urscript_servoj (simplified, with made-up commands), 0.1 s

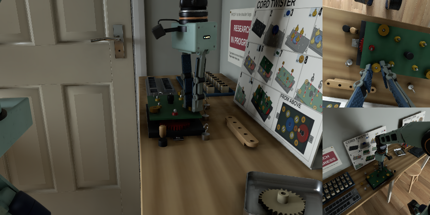R joints -29 29 -31 99 18 57 145, 525 47 65, 1 2 -100, -43 90 1, 22. Torso joints 283. Base. Camera 401 -610 261, 7 95 -30, 100 -8 -2
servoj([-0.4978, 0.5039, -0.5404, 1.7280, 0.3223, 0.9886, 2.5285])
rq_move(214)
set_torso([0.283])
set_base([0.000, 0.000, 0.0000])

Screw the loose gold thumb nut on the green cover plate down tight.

servoj([-0.5137, 0.5106, -0.5659, 1.7260, 0.3382, 0.9961, 2.6264])
rq_move(230)
set_base([0.000, 0.000, -0.0001])
